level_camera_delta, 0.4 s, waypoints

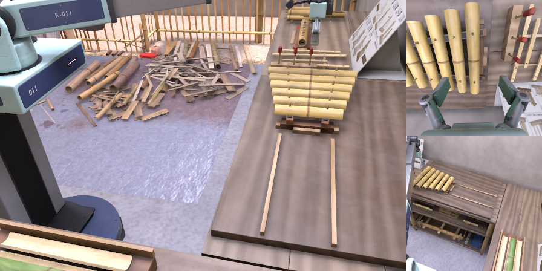R 357 474 1253, 1 100 0, 26 -1 97, 96. Camera 670, -4 56 83, 100 6 0

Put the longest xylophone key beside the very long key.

R500492500500500500501
